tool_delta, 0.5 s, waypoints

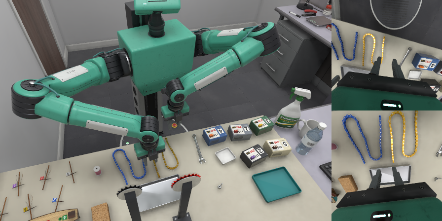R -53 797 463, -1 100 0, 93 1 37, 33. L 48 773 631, 0 100 -1, 94 0 35, 32. Camera 930, 1 73 68, 100 -1 0

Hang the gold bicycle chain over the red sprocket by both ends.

R495532581500500502500 L540477603500501502500
